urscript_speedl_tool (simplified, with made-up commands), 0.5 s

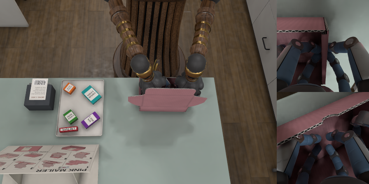R 154 1176 491, 40 91 -13, 38 -30 -87, 24, tips 0 -19 176, 25 0 179, 0 25 179, -22 3 177. L 279 1172 489, 3 99 -11, 71 5 70, 15, tips 0 20 173, 15 -3 170, 3 -15 171, -15 5 171. Base. Camera 2040, 3 92 40, 100 -4 0

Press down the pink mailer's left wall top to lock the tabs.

right: speedl(in_tool([0.000, 0.001, 0.000, 0.00, 0.00, 0.00]), a=5)
right: rq_move(206)
right: set_thumb([0.000, -0.013, 0.005])
right: set_index([0.000, 0.000, 0.000])
right: set_middle([0.000, 0.000, 0.000])
right: set_ring([-0.005, -0.007, 0.001])
left: speedl(in_tool([0.000, 0.000, 0.000, 0.00, 0.00, 0.00]), a=5)
left: rq_move(182)
left: set_thumb([0.000, 0.036, 0.011])
left: set_index([0.041, 0.004, 0.017])
left: set_middle([-0.004, -0.040, 0.014])
left: set_ring([-0.044, -0.007, 0.015])
set_base([0.000, 0.000, 0.000])
